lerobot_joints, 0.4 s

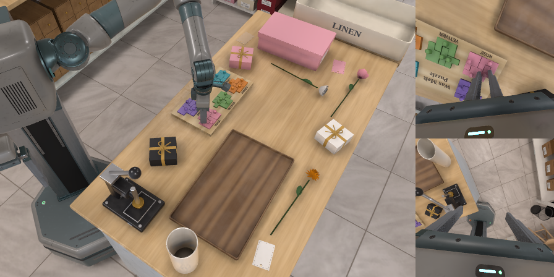R joints 119 15 -85 93 -61 100 -99, 520 1 402, 0 0 -100, 0 -100 0, 128. L joints 49 113 -81 123 87 -58 74, 256 620 33, 0 0 -100, 88 -47 0, 20. Torso joints 766. Base. Camera 1048 244 1142, -51 25 -82, 45 89 0
{"right_j1.pos": 118.7, "right_j2.pos": 15.4, "right_j3.pos": -85.2, "right_j4.pos": 92.7, "right_j5.pos": -61.3, "right_j6.pos": 100.2, "right_j7.pos": -98.8, "right_grip.pos": 100, "left_j1.pos": 49.2, "left_j2.pos": 112.9, "left_j3.pos": -80.7, "left_j4.pos": 122.9, "left_j5.pos": 87.1, "left_j6.pos": -57.9, "left_j7.pos": 74.0, "left_grip.pos": 15, "t1.pos": 765.7, "forward.pos": 0.0, "left.pos": 0.0, "turn_left.pos": 0.0}

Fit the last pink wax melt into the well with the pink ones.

{"right_j1.pos": 118.8, "right_j2.pos": 15.4, "right_j3.pos": -85.2, "right_j4.pos": 92.8, "right_j5.pos": -61.3, "right_j6.pos": 100.2, "right_j7.pos": -98.8, "right_grip.pos": 100, "left_j1.pos": 49.6, "left_j2.pos": 114.6, "left_j3.pos": -78.1, "left_j4.pos": 123.9, "left_j5.pos": 89.3, "left_j6.pos": -60.2, "left_j7.pos": 73.1, "left_grip.pos": 21, "t1.pos": 765.7, "forward.pos": -0.1, "left.pos": 0.0, "turn_left.pos": 0.0}
